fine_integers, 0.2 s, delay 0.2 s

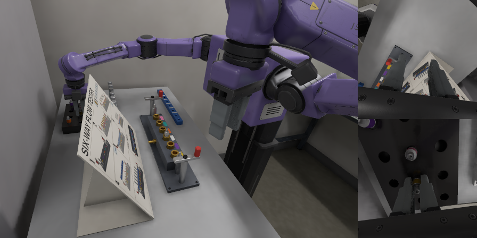R 656 -277 57, 0 0 -100, -100 9 0, 15. L 400 331 330, 0 0 -100, 95 31 0, 41. Base. Camera 631 573 534, -40 -75 -53, -90 42 10
65607,-27730,5717,-21233,23129,-19,1464,39977,33072,32994,18415,25397,-20,4053,0,0,0

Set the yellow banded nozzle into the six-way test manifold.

61542,-26122,11925,-21241,23125,-17,0,39942,33105,32994,18414,25393,-17,4053,-2,4,-4
